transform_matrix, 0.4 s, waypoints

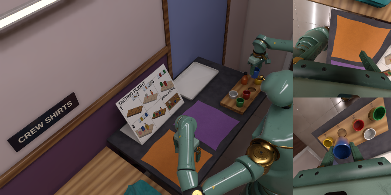R 385 -401 180, 1 -1 -100, 31 95 0, 45. L 377 329 188, -1 0 -100, 100 -1 -1, 110. Base. Camera -55 906 1276, 54 -48 -69, -75 -65 -12
right matrix: -0.952 0.307 0.008 0.385 0.307 0.952 -0.006 -0.401 -0.010 -0.003 -1.000 0.180; gripper: 0.045
left matrix: 0.012 1.000 -0.006 0.377 1.000 -0.012 0.002 0.329 0.002 -0.006 -1.000 0.188; gripper: 0.110
base: 0.000 0.000 0.000

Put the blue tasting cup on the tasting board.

right matrix: -0.953 0.302 0.013 0.382 0.302 0.953 0.001 -0.400 -0.012 0.005 -1.000 0.108; gripper: 0.039
left matrix: 0.012 1.000 -0.007 0.377 1.000 -0.012 0.002 0.329 0.002 -0.007 -1.000 0.188
